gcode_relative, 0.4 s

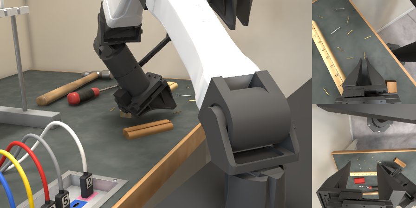R 306 -249 192, 5 1 -100, -2 100 1, 75. L 412 -114 26, -18 -51 -84, -94 35 -2, 14. Camera -88 706 310, 53 -80 -28, -84 -54 -4

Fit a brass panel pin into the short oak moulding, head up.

T1 G91 G1 X0.0 Y-0.1 Z0.0
T2 G91 G1 X0.4 Y-8.1 Z-3.4 A-0.8 B-0.1 C0.7 S13.7
